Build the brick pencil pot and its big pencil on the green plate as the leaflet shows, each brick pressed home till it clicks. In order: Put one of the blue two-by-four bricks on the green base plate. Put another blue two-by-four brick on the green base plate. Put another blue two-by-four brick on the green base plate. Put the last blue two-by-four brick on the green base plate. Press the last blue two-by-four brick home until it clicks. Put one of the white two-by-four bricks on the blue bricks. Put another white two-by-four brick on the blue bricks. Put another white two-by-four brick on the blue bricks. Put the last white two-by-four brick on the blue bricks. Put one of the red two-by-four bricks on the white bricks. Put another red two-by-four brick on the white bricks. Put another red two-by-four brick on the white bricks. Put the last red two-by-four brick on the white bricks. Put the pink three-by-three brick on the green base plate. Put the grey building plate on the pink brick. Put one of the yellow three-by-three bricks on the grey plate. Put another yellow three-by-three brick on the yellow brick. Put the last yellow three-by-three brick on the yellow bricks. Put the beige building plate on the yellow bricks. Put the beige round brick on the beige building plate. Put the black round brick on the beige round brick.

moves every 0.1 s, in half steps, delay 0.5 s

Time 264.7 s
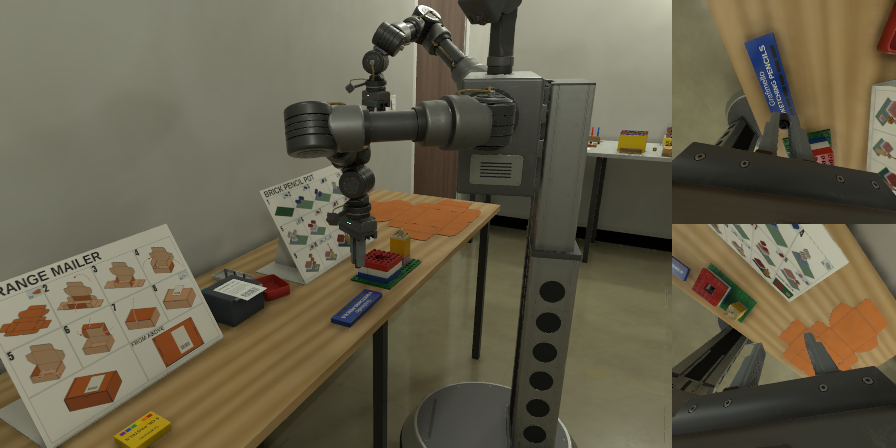C519 R532561662500600500461500592055e575478705 L516628557500600500450500587014e486533512

L558492605e539494617
L558490605500502500500
L556490605
L555494601500504500500
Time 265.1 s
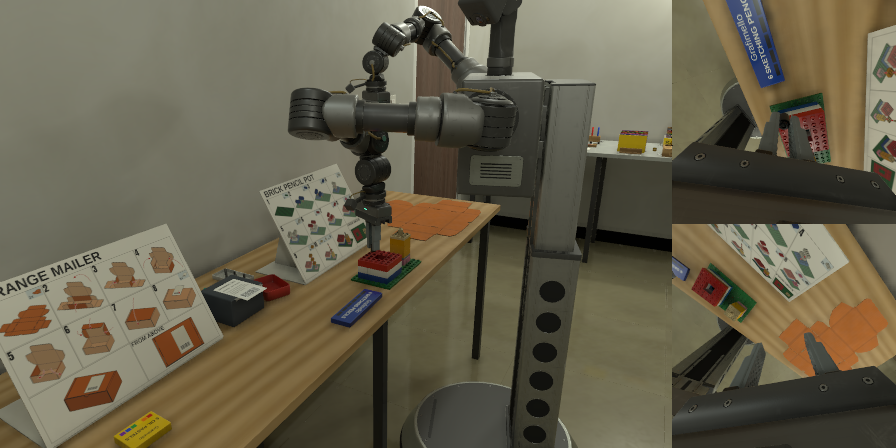C519 R532561662500600500461500592055e575478705 L526625576500600499451501587014e488530541

L546496586
L537498567
L523500541
L510502517
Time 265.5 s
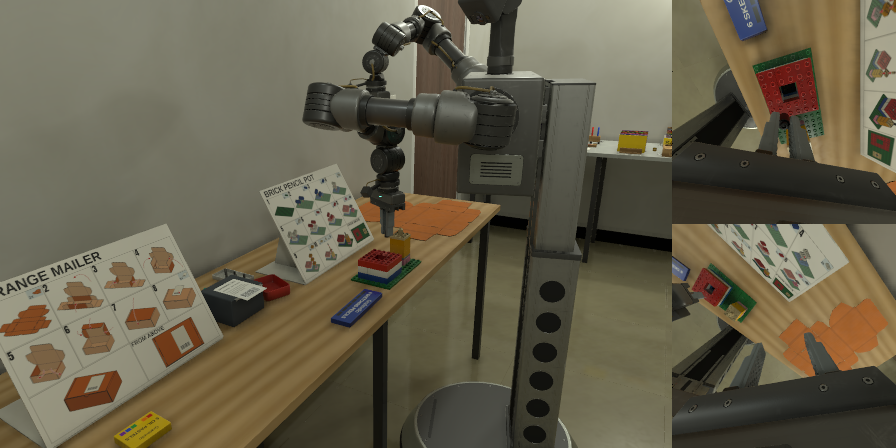C519 R532561662500600500461500592055e575478705 L538624598500600499452500588014e498529565

hold
L498502500
hold
hold
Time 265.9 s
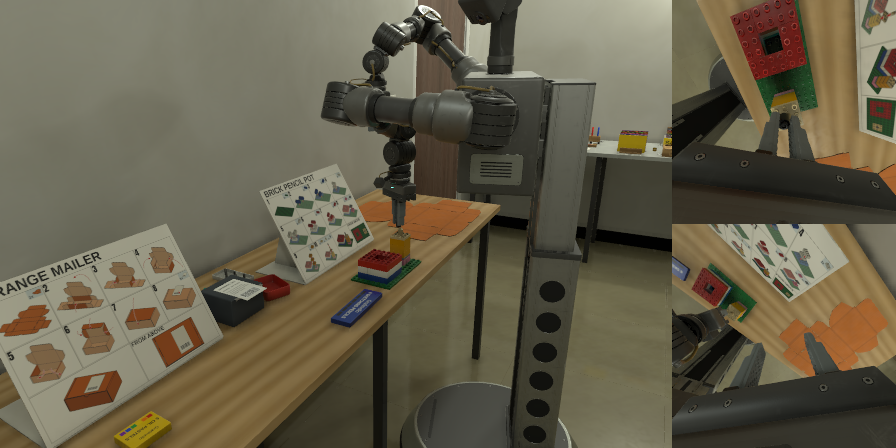C519 R532561662500600500461500592055e575478705 L546623614500600499454501589014e506530577

hold
L500506500
L500512500
L500512500
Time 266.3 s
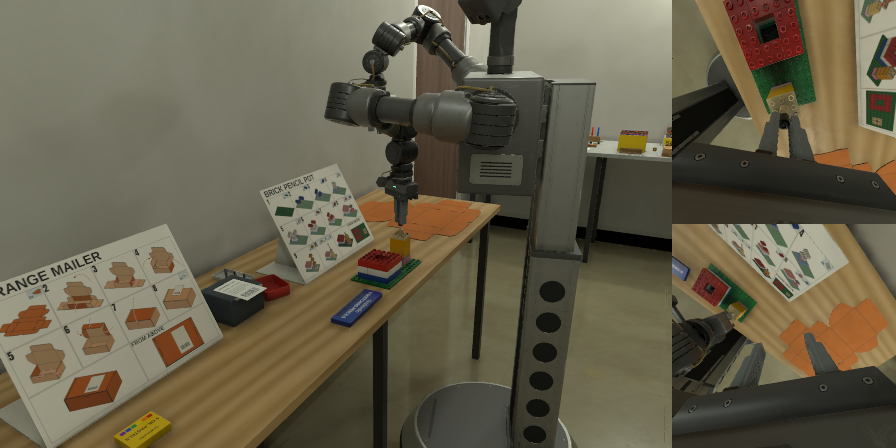C519 R532561662500600500461500592055e575478706 L547623615500600500454500589014e507530578

L500508500
L500506500
L500506500
L500510500
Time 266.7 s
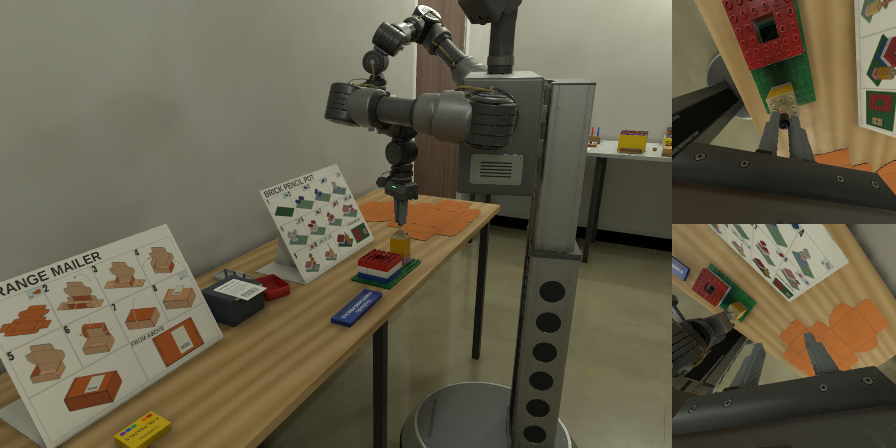C519 R532561662500600500461500592055e575478706 L547624615500600499454500589014e507531578

L500514500
hold
hold
L500504500
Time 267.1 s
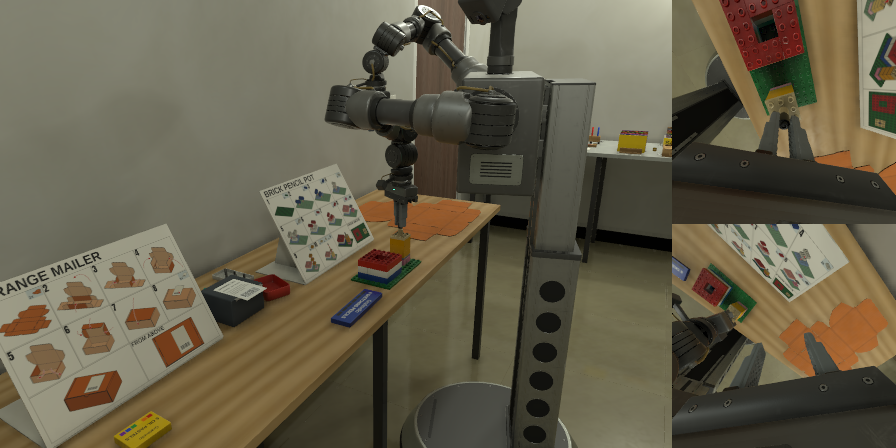C519 R532561662500600500461500592055e575478706 L547626615500600499454500589014e507532578

L500496500
L500494500
hold
L500500498
L500504498
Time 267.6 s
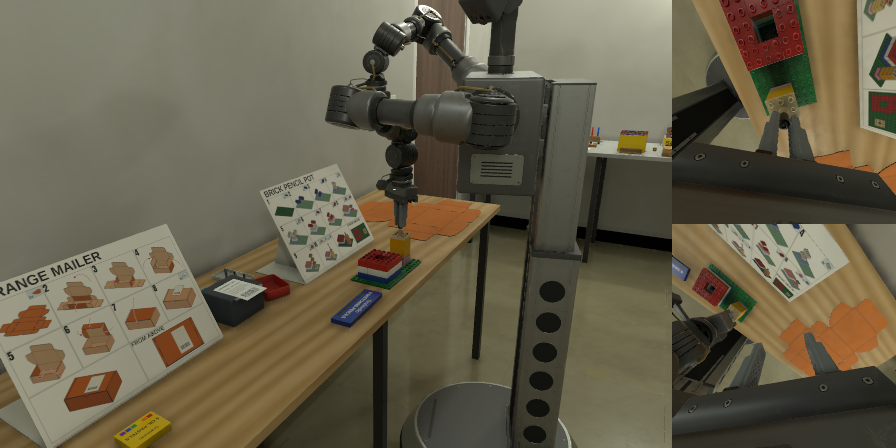C519 R532561662500600500461500592055e575478706 L547626615500600500454500589014e507532578

L500508500
L500508500
L500508500
L500512500
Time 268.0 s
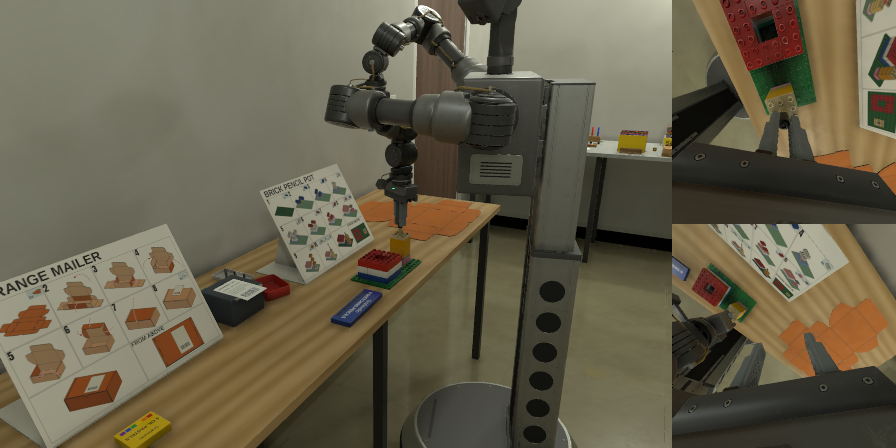C519 R532561662500600500461500592055e575478706 L547625615500600499454500589014e507531578

L500514500
hold
hold
L500504500
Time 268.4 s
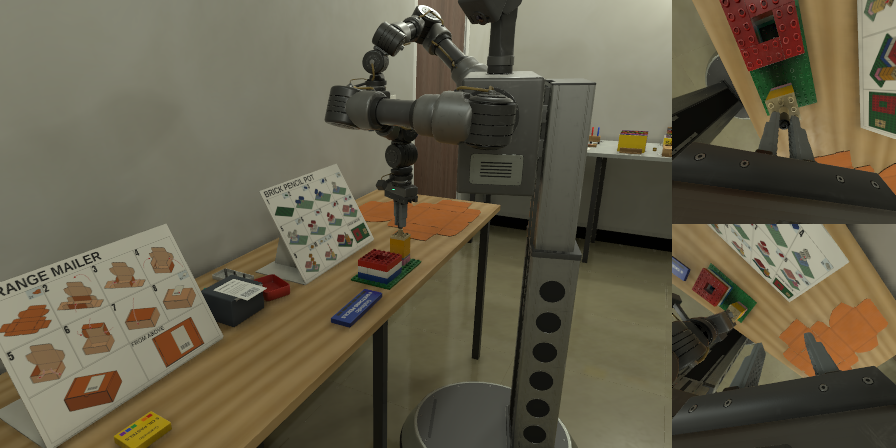C519 R532561662500600500461500592055e575478706 L547626615500600500454500589014e507532578

L502496500
L502494500
hold
L502500500
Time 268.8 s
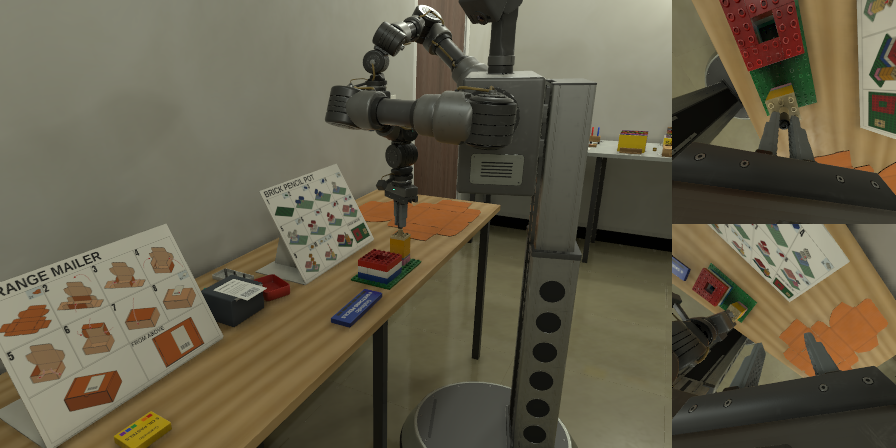C519 R532561662500600500461500592055e575478706 L547626615500600500454500589014e507532578

L500504500
L500506500
L500508500
L500508500
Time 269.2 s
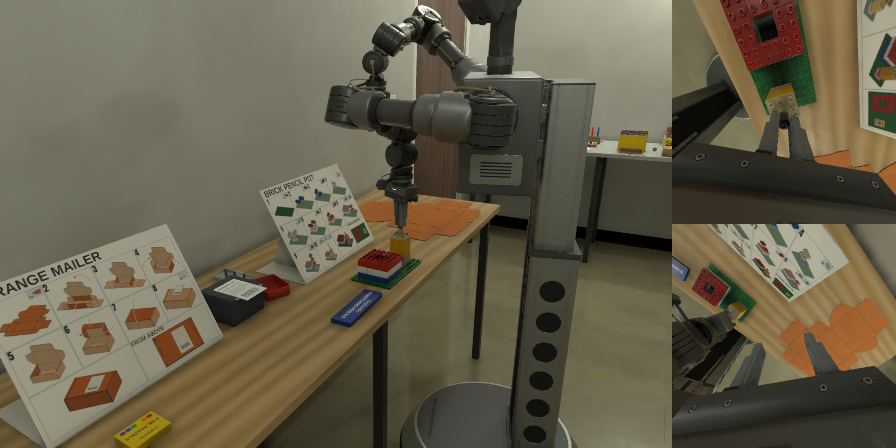C519 R532561662500600500461500592055e575478706 L547625615500600499454500589014e507532578

L500510500
hold
hold
hold
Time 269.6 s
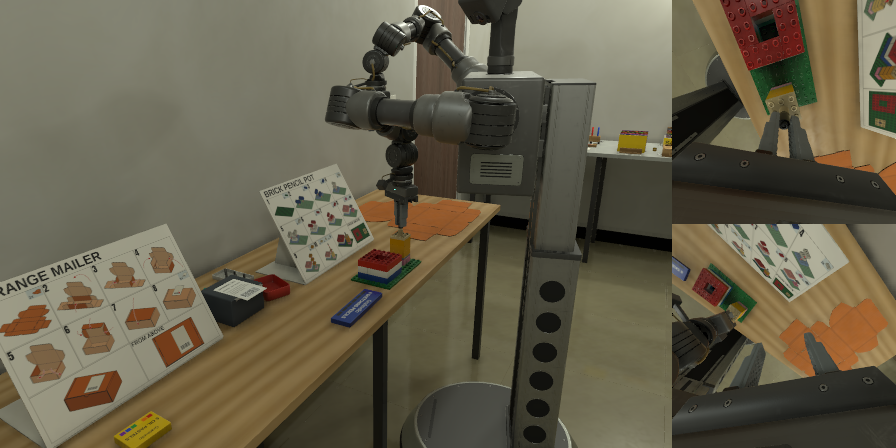C519 R532561662500600500461500592055e575478706 L547626615500600499454500589014e507532578

L500506500
L500508500
L500510500
hold
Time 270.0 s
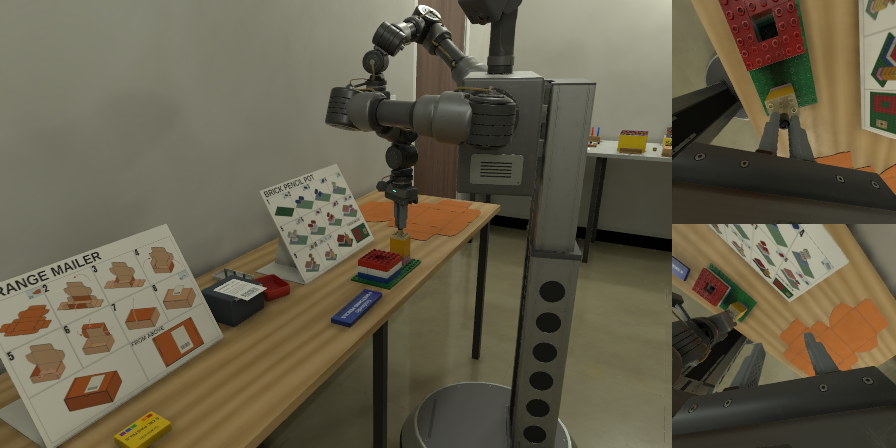C519 R532561662500600500461500592055e575478706 L547627615500600500454500589014e507533578

hold
L500506500
L500502500
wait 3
L500502500502500500540
L500502500500500500540
L500502500500500500540
L500500500500500500532
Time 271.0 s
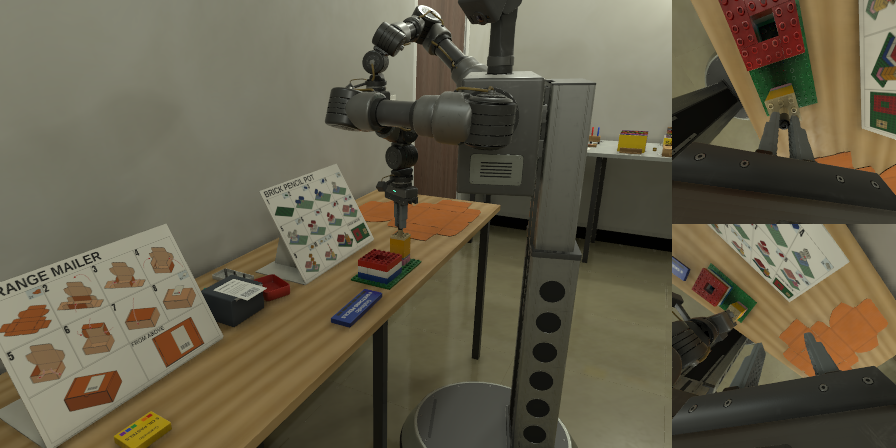C519 R532561662500600500461500592055e575478706 L547627615500600499454500589014e507533578

hold
hold
L500488498
L500468498e500468498
L499442496e496444491
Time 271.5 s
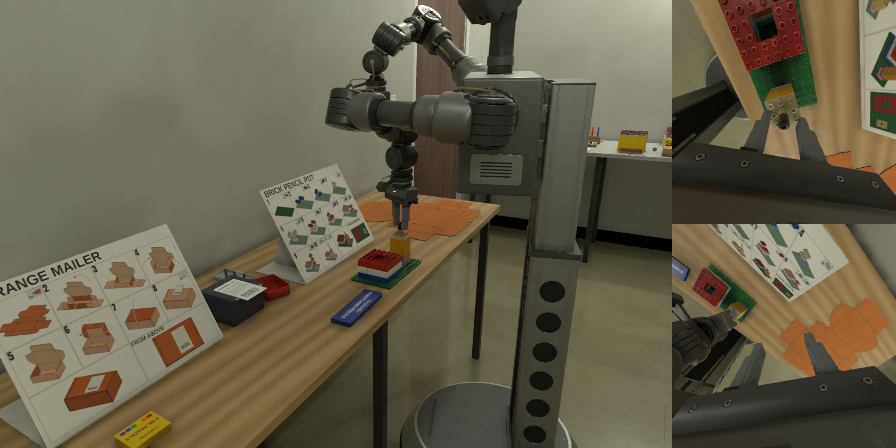C519 R532561662500600500461500592055e575478706 L547627615500600500454500589050e507533578

L501422488e503414488
L503420464e496410474
L502432435e484428457
L501448414e473450444
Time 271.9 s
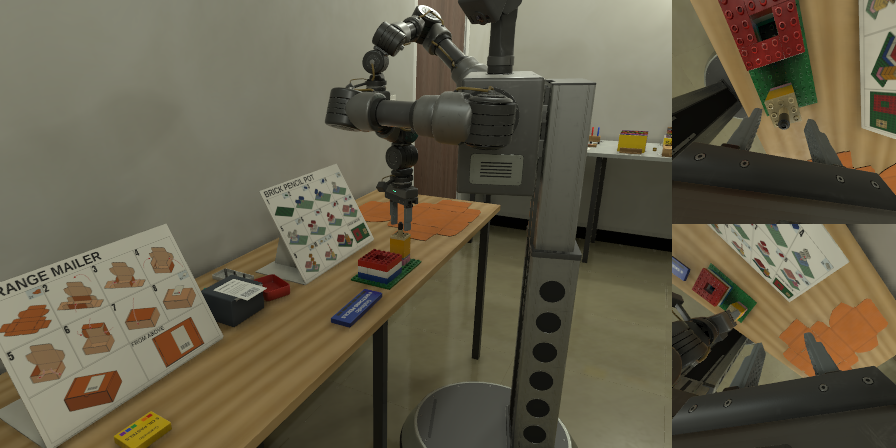C519 R532561662500600500461500592055e575478706 L547624615500600500454500589060e507531578

L501458407
L502472418
L503490439
L502500461
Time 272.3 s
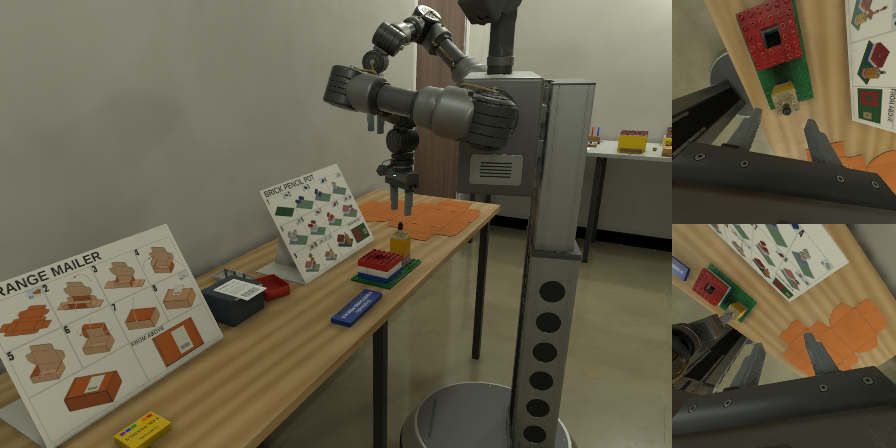C519 R532561662500600500461500592055e575478706 L548609608499600500454500589060e505515573

hold
hold
hold
hold
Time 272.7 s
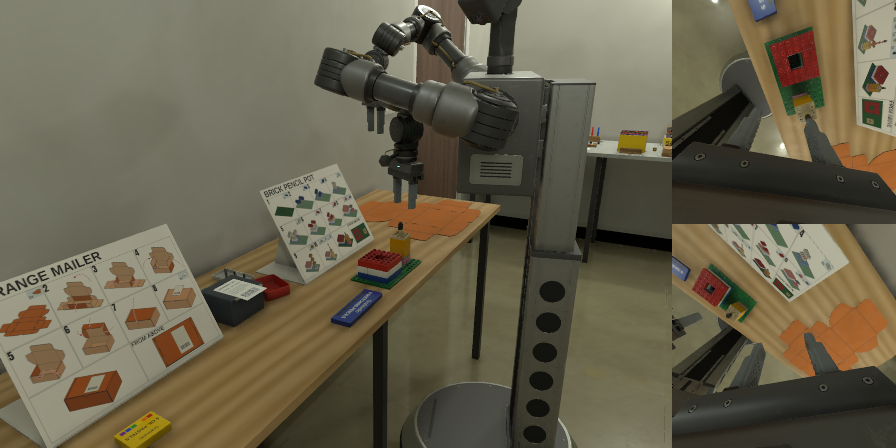C519 R531561662500600500461500592055e575478706 L548603593500600501454499589060e501509563

hold
hold
hold
hold
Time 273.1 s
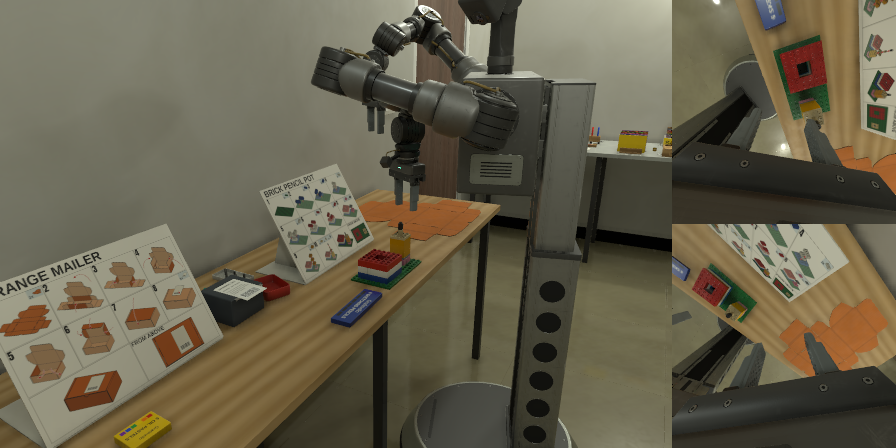C519 R532561662500600500461500592055e575478706 L548604590500600500454500589060e500509562

hold
hold
hold
hold
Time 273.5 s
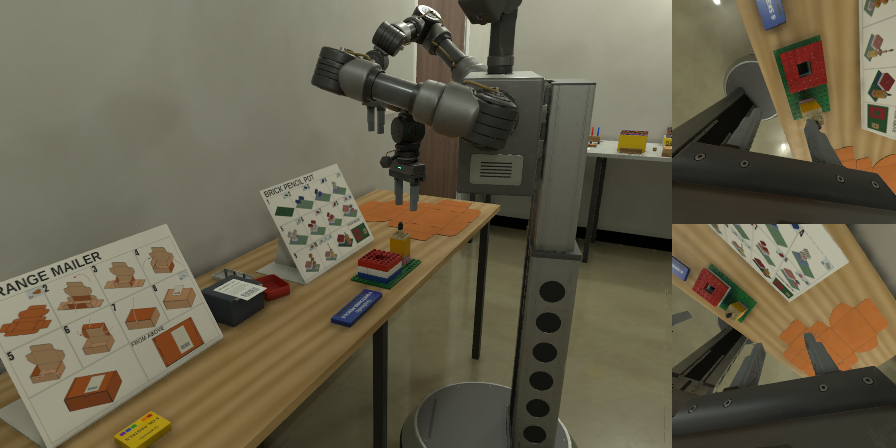C519 R532561662500600500461500592055e575478706 L548604590500600500454500589060e500509562

hold
hold
hold
hold
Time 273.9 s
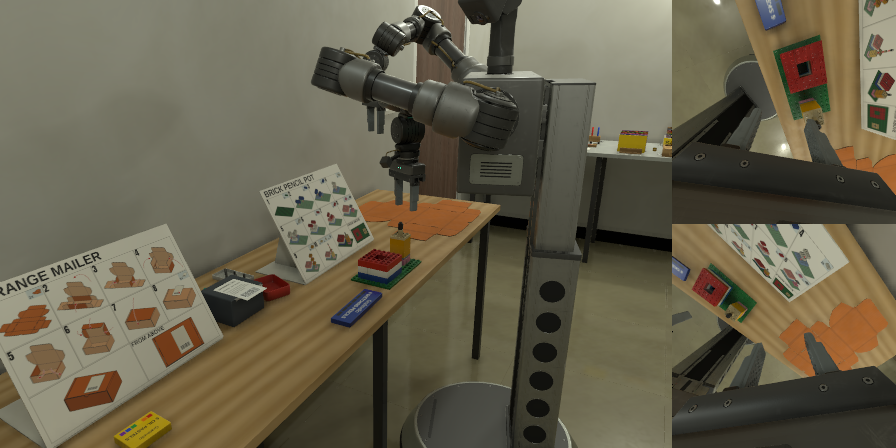C519 R532561662500600500461500592055e575478706 L548604590500600500454500589060e500509562

done
